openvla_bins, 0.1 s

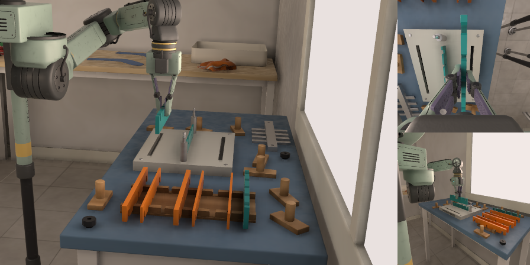R -92 -65 1333, -3 96 28, -100 -5 7, 9. Base. Camera 468, 4 -96 -29

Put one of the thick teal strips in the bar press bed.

122 138 142 128 128 128 0 128 128 128
